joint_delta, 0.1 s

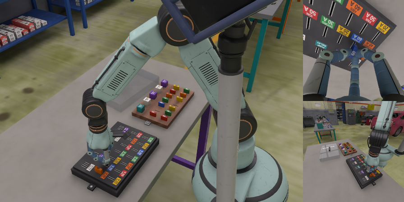R joints -33 19 117 -6 39 -52, 347 230 78, -1 -1 -100, 0 100 -1, 3, tips 0 -12 145, 6 7 143, -3 7 143. Torso joints 289. Base. Camera -170 766 904, 40 -68 -62, -86 -51 0

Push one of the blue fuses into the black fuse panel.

R509509486523520478543t500535472i465477457m534475458 B500500500
